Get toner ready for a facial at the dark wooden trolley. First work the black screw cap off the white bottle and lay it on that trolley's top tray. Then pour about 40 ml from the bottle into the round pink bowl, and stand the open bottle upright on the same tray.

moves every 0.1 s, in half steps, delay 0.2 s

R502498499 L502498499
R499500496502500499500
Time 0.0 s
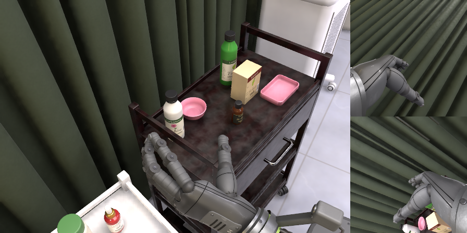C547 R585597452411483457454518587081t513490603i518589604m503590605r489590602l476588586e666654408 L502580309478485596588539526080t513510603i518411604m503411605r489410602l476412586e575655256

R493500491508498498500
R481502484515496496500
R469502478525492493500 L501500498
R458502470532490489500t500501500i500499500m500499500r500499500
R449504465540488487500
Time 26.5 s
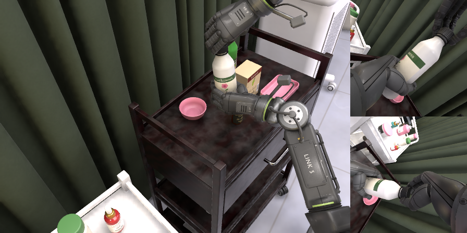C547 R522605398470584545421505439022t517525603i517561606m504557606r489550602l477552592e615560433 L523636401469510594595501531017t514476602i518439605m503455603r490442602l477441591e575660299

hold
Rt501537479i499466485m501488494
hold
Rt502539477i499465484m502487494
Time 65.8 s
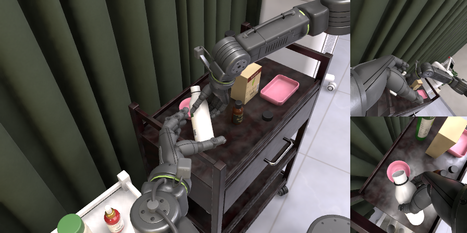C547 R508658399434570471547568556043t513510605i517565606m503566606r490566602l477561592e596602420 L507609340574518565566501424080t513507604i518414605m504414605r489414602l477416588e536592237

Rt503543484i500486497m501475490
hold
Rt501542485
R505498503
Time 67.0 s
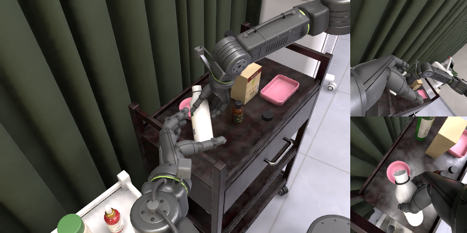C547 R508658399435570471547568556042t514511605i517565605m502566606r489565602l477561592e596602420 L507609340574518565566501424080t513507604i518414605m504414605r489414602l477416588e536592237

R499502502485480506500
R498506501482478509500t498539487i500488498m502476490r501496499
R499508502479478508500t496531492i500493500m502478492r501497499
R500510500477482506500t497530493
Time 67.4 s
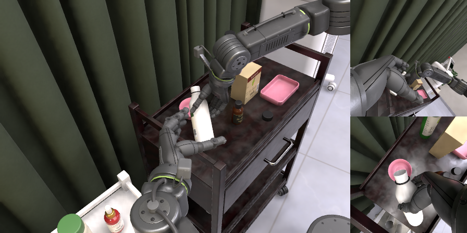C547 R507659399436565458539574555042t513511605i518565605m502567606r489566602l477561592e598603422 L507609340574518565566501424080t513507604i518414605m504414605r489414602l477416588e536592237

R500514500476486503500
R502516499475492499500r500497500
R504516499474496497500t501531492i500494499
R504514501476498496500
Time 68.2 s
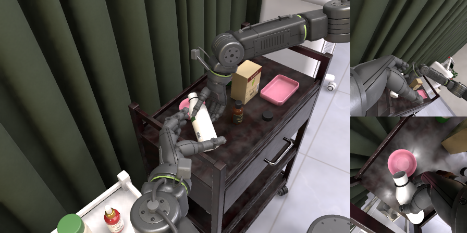C547 R507664398440553439535585539043t511510605i518564606m503566606r489566602l477561592e600610422 L507609340574518565566501424080t513507604i518414605m504414605r489414602l477416588e536592237

R504500499496500499500
Rt502535490i499492499m501477491r500496499
R504498501t503539487i499489498m501476490
R502498501500500500500t504543485i499487498m502475490r501495499
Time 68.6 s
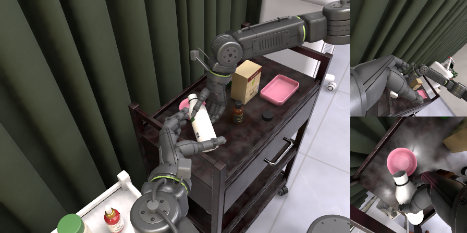C547 R507664398440552438536586537043t512510605i518565606m503566606r489566602l477561592e600611421 L507609340574518565566501424080t513507604i518414605m504414605r489414602l477416588e536592237

Rt503543485m502475490
hold
Ri500486497
hold
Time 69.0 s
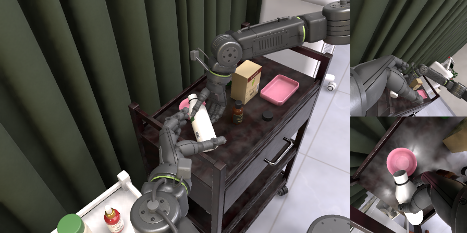C547 R507664398441552438536586537042t513511605i517565606m503566606r490565601l477561592e600611421 L507609340574518565566501424080t513507604i518414605m504414605r489414602l477416588e536592237

R504496501498500501500
R504498501496502499500
R504500501493502498500
R505500503491502498500
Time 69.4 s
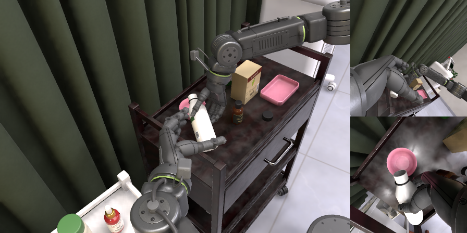C547 R507664398440551438536586536042t513511605i518564606m503566606r490565601l477561592e600611421 L507609340574518565566501424080t513507604i518414605m504414605r489414602l477416588e536592237

R504500501489502499500t501539487i499489498
R505500503489504499500t500531492i499494499m501478492r500497500
R505500503491504498500i499495499
R505500503491502498500
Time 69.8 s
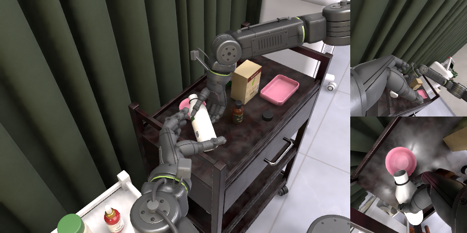C547 R507664398440548436538587531043t513511605i517565606m503566606r490566602l477561592e600612421 L507609340574518565566501424080t513507604i518414605m504414605r489414602l477416588e536592237

Ri500494499
Rt502534490i500486497m500477496r500496500l500499500
Rl500495500
Rt503538487i499484496m501476494
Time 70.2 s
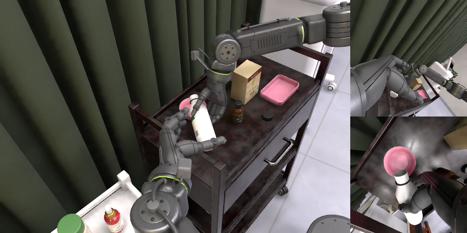C547 R507664398440547435538588528042t513511605i518565605m503567606r490566602l477561592e600612421 L507609340574518565566501424080t513507604i518414605m504414605r489414602l477416588e536592237

Rt503543484i499481495m502474492r500495499l500496500
Rt503546481i500478494m502473491r500494499l500498500
Rl500498500
Rt502546480m502472491
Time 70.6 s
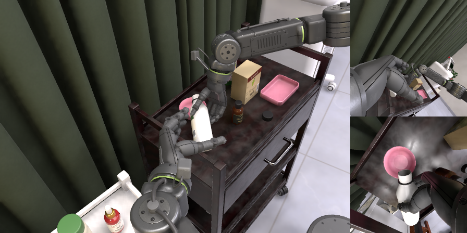C547 R507664398440547435538588528041t516511605i518564605m502566608r489564602l477556592e600612421 L507609340574518565566501424080t513507604i518414605m504414605r489414602l477416588e536592237

Rt502547480i499477494r501494499l500498500
hold
Rm501471490
hold
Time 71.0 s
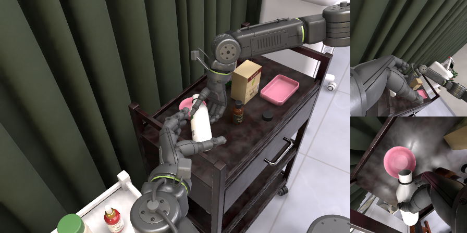C547 R507664398440547435538588528041t516511605i518564605m504565609r490563602l477554592e600612421 L507609340574518565566501424080t513507604i518414605m504414605r489414602l477416588e536592237

hold
hold
hold
hold
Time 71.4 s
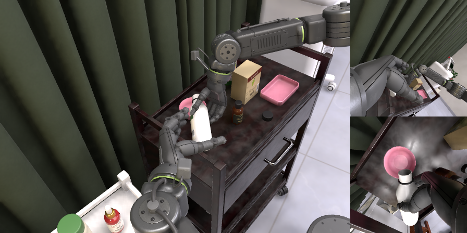C547 R507664398440547435538588528041t517511605i518564605m505565609r490563602l477554592e600612421 L507609340574518565566501424080t513507604i518414605m504414605r489414602l477416588e536592237

hold
hold
hold
Rt502548479i499476493m499471489l500499500
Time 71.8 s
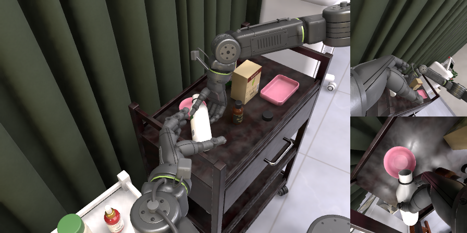C547 R507664398440547435538588528041t517511605i518564605m505565609r490563602l477554592e600612421 L507609340574518565566501424080t513507604i518414605m504414605r489414602l477416588e536592237

Rt501545482i499478494m499472490r500495499
Rt500543484i500480495m500473491
Rt499539487i501482496m502474492
Rt500543484i500479495m502473491
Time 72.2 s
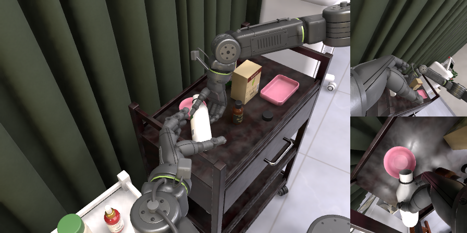C547 R507664398440547435538588528041t517511605i517564605m502564609r489563602l476553592e600612421 L507609340574518565566501424080t513507604i518414605m504414605r489414602l477416588e536592237

Rt501547481i500477494m502471490r501495499l500499500
hold
hold
Rt501549479i499476493m500470489
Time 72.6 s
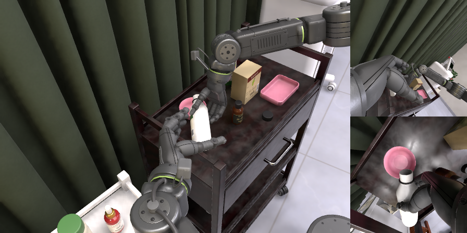C547 R507664398440547435538588528041t518511605i518564605m505564610r490563602l476552592e600612421 L507609340574518565566501424080t513507604i518414605m504414605r489414602l477416588e536592237

Rt501548479
Rt500547481i499477494m499471489
Rt501549479i499476493m498470488
Rt499542485i499480495m499473490r500496499l500499500
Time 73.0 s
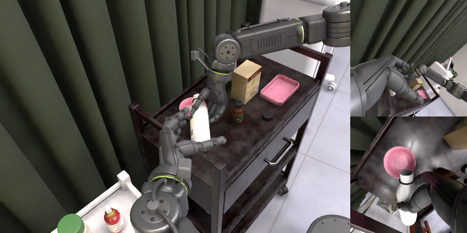C547 R507664398440547435538588528041t518511605i518564605m505564610r490563602l476552592e600612421 L507609340574518565566501424080t513507604i518414605m504414605r489414602l477416588e536592237

Rt499540487i499481496
hold
Rt499542485i499480495
Rt499539488i499482496
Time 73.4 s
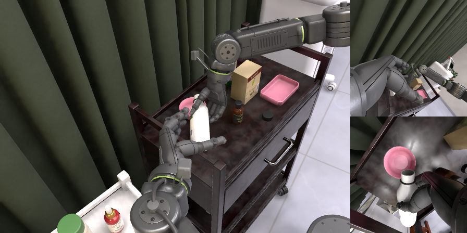C547 R507664398440547435538588528041t518511605i518563606m504564610r490562602l476551592e600612421 L507609340574518565566501424080t513507604i518414605m504414605r489414602l477416588e536592237

Rm499474491
hold
hold
hold
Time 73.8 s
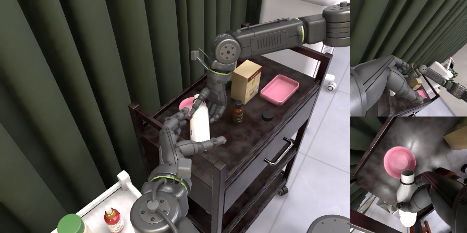C547 R507664398440547435538588528040t518510605i518563606m501563610r489562601l476551592e600612421 L507609340574518565566501424080t513507604i518414605m504414605r489414602l477416588e536592237

Rt499543485i499480494m503473490
Rt500544484i499479494r500496500
Rt499543485i499480494
Rt500544484
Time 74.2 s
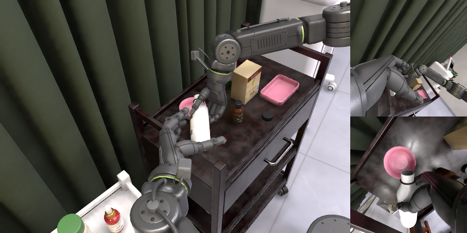C547 R507664398440547435538588528040t518510605i517563605m503563610r489562602l476551592e600612421 L507609340574518565566501424080t513507604i518414605m504414605r489414602l477416588e536592237

Rt499540488i500483496m501474491
hold
Rt499541487i500482496r501496499
Rt500545483i499480494m500473489r501495499
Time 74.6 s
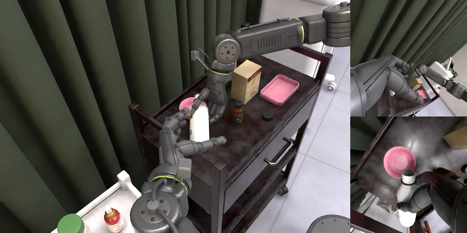C547 R507664398440547435538588528041t518510605i518563605m504563610r489561602l476551592e600612421 L507609340574518565566501424080t513507604i518414605m504414605r489414602l477416588e536592237

Rt499541486i499482495m499474490
Rt499540487r500496499
Ri499483496
hold
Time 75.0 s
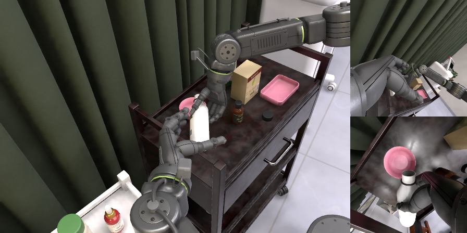C547 R507664398440547435538588528040t518510605i518563605m501563610r489561602l476551592e600612421 L507609340574518565566501424080t513507604i518414605m504414605r489414602l477416588e536592237

hold
hold
hold
hold
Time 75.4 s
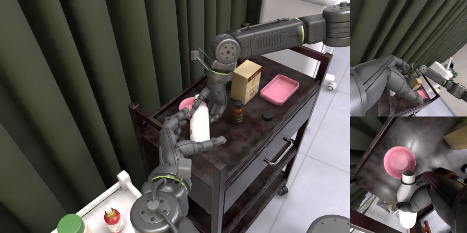C547 R507664398440547435538588528040t518510605i517563605m500562610r489561602l476551592e600612421 L507609340574518565566501424080t513507604i518414605m504414605r489414602l477416588e536592237

hold
hold
hold
hold
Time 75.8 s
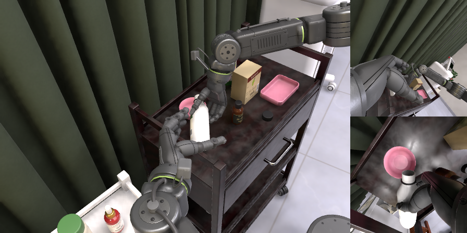C547 R507664398440547435538588528040t518510605i517563605m500562610r489561602l476551592e600612421 L507609340574518565566501424080t513507604i518414605m504414605r489414602l477416588e536592237

hold
R504496499501496502500
R502494499499492504500
R502494499500488506500
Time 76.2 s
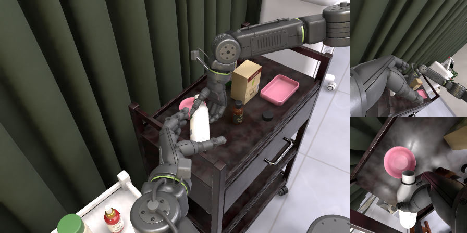C547 R508664398440547435538588529040t518510605i517563605m500562610r489561602l476551592e600612421 L507609340574518565566501424080t513507604i518414605m504414605r489414602l477416588e536592237

R502494501500484506500m504475491
R502492499500480508500
R502492499500478508500
R502494499501476510500
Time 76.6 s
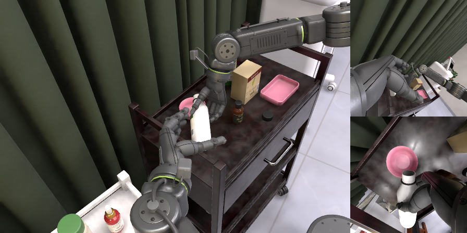C547 R507664398444545430532589531040t518510605i517563605m503563610r489561602l476551592e600612420 L507609340574518565566501424080t513507604i518414605m504414605r489414602l477416588e536592237

R502496501499478511500
R502496501498478509500
R502498501498482507500
R504498499497486505500
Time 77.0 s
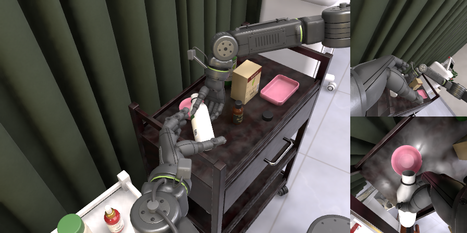C547 R507663398451542424523591535040t518510605i518563605m503563610r489561602l476551592e599613419 L507609340574518565566501424080t513507604i518414605m504414605r489414602l477416588e536592237

R504498499
R504498499497496503500
Rt499544485i500480495m501473490r501496499
R502498501498498501500t499543485i500481495m501474490
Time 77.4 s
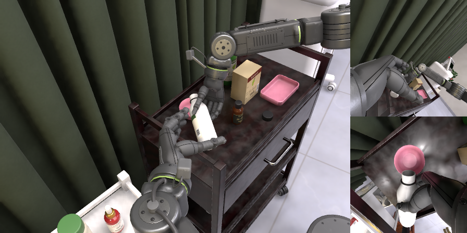C547 R508663398455540420519592535040t518510605i518563605m503563610r489561602l476551592e599613418 L507609340574518565566501424080t513507604i518414605m504414605r489414602l477416588e536592237

Rt499544485
Rt500547482i499478494m500472489r500495499
Rt499541487i499482496m500474491r500496499
Rt499540488i499483496
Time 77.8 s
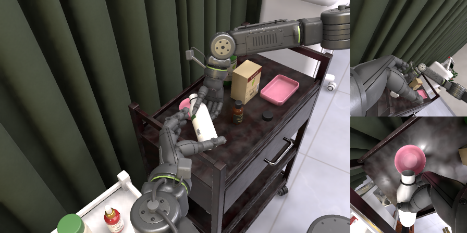C547 R507663398456540419519592535040t518510605i518563605m501563610r489561602l476551592e598613418 L507609340574518565566501424080t513507604i518414605m504414605r489414602l477416588e536592237

Rt499542486i499482495m503474490
Rt500546483i499479494m502473489r501496499
Rt501549480i499477493m503472489r501495499
Rt501551478i500476492m504471488
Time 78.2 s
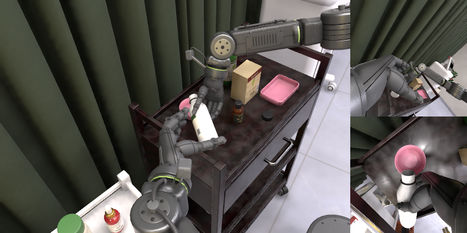C547 R507663398456540419519592535040t518510605i517563606m500562610r489561602l476551592e598613418 L507609340574518565566501424080t513507604i518414605m504414605r489414602l477416588e536592237

hold
Rr500495499
hold
hold
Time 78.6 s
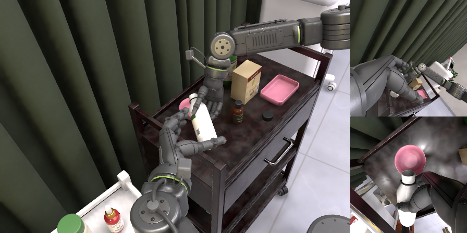C547 R507663398456540419519592535040t518510605i519562605m506563610r490561602l476551592e598613418 L507609340574518565566501424080t513507604i518414605m504414605r489414602l477416588e536592237

hold
hold
hold
hold
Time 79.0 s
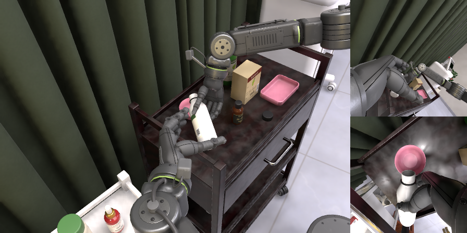C547 R507663398456540419519592535040t518510605i519562605m506563610r490561602l476551592e598613418 L507609340574518565566501424080t513507604i518414605m504414605r489414602l477416588e536592237

hold
hold
hold
R504496499498500501500
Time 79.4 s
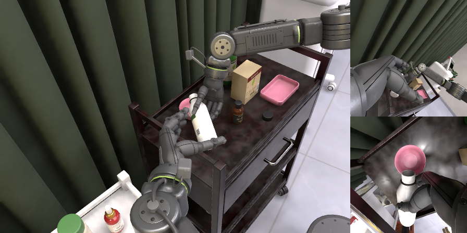C547 R507663398456540419519592535040t518510605i519562605m506563610r490561602l476551592e598613418 L507609340574518565566501424080t513507604i518414605m504414605r489414602l477416588e536592237

R504496499496500499500
R504496499495500497500
R506498498493498498500t499545484i498480495m498473490r500496499
R506498498493498498500t499540487i498483495m498475490
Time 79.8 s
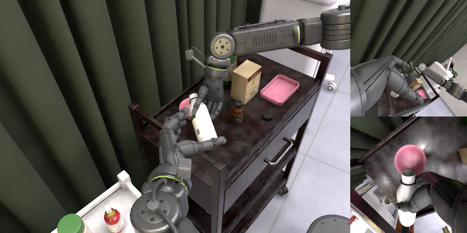C547 R508663398456539419519592533040t518510605i519562605m506563610r490561602l476551592e598613418 L507609340574518565566501424080t513507604i518414605m504414605r489414602l477416588e536592237

R506498498493498498500
hold
hold
hold
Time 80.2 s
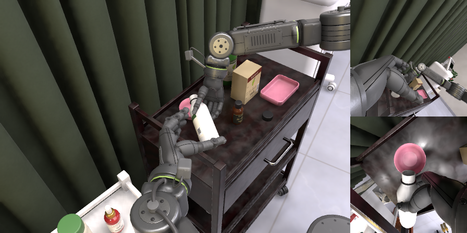C547 R508663398458536417520593531040t518510605i517563605m502562610r489561602l476551592e597613417 L507609340574518565566501424080t513507604i518414605m504414605r489414602l477416588e536592237

hold
hold
hold
hold
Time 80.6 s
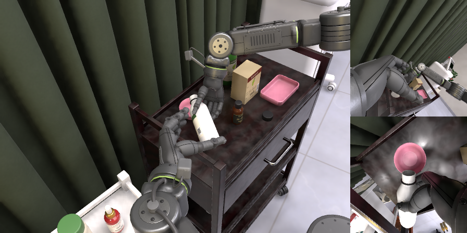C547 R508663398458536417520593530040t518510605i517563605m502562610r489561602l476551592e597613417 L507609340574518565566501424080t513507604i518414605m504414605r489414602l477416588e536592237

hold
hold
R502496501498500499500
hold
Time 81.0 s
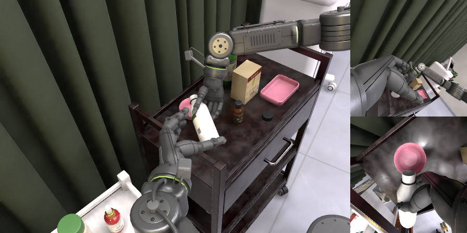C547 R508663398458536417520593530040t518510605i517563605m502562610r489561602l476551592e597613417 L507609340574518565566501424080t513507604i518414605m504414605r489414602l477416588e536592237

R502494501496500499500
R502494501494500500500
R502494501
R502494501494500500500
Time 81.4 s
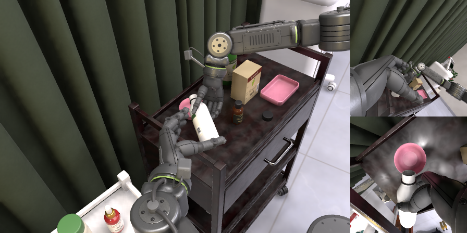C547 R508662398458535416521594529040t518510605i517563605m502562610r489561602l476551592e596613416 L507609340574518565566501424080t513507604i518414605m504414605r489414602l477416588e536592237

hold
hold
R504496501
hold
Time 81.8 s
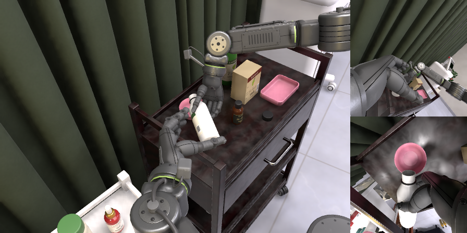C547 R507662398458533415521594526040t518510605i517563605m502562610r489561602l476551592e596612415 L507609340574518565566501424080t513507604i518414605m504414605r489414602l477416588e536592237

hold
hold
hold
hold
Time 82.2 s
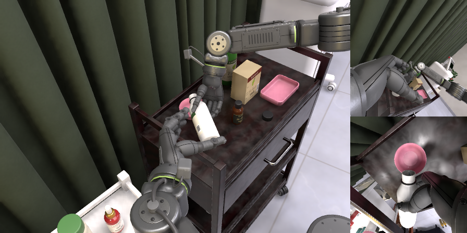C547 R508662398458533415521594526040t518510605i517563605m502562610r489561602l476551592e596612415 L507609340574518565566501424080t513507604i518414605m504414605r489414602l477416588e536592237

hold
hold
hold
hold
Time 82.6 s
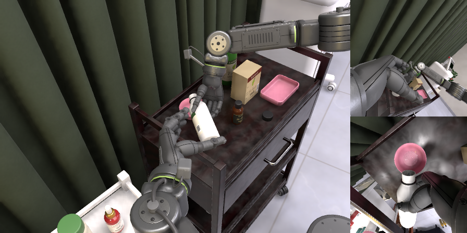C547 R508662398458533415521594526040t518510605i517563605m502562610r489561602l476551592e596612415 L507609340574518565566501424080t513507604i518414605m504414605r489414602l477416588e536592237

hold
hold
hold
hold
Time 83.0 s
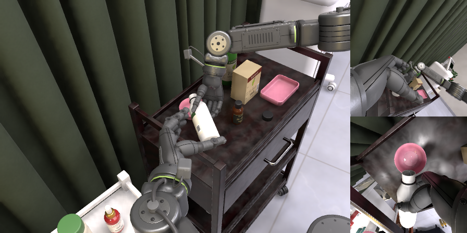C547 R508662398458533415521594526040t518510605i517563605m502562610r489561602l476551592e596612415 L507609340574518565566501424080t513507604i518414605m504414605r489414602l477416588e536592237

hold
hold
hold
hold
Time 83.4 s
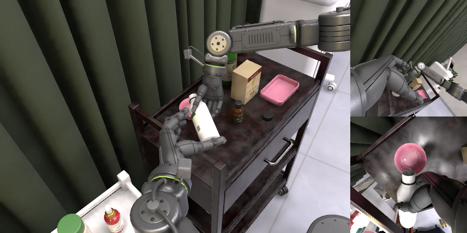C547 R508662398458533415521594526040t518510605i517563605m502562610r489561602l476551592e596612415 L507609340574518565566501424080t513507604i518414605m504414605r489414602l477416588e536592237

hold
hold
hold
hold
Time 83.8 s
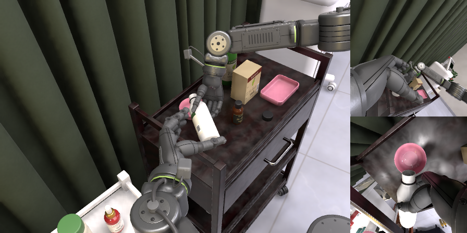C547 R508662398458533415521594526040t518510605i517563605m502562610r489561602l476551592e596612415 L507609340574518565566501424080t513507604i518414605m504414605r489414602l477416588e536592237

hold
hold
hold
hold
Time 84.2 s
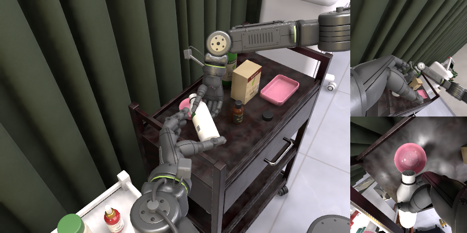C547 R508662398458533415521594526040t518510605i517563605m502562610r489561602l476551592e596612415 L507609340574518565566501424080t513507604i518414605m504414605r489414602l477416588e536592237

hold
hold
hold
hold
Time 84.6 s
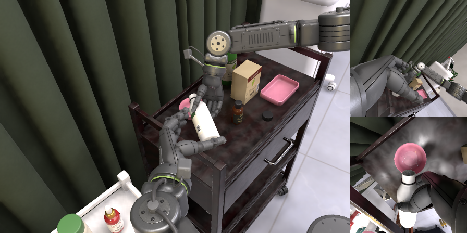C547 R508662398458533415521594526040t518510605i517563605m502562610r489561602l476551592e596612415 L507609340574518565566501424080t513507604i518414605m504414605r489414602l477416588e536592237

hold
hold
hold
hold
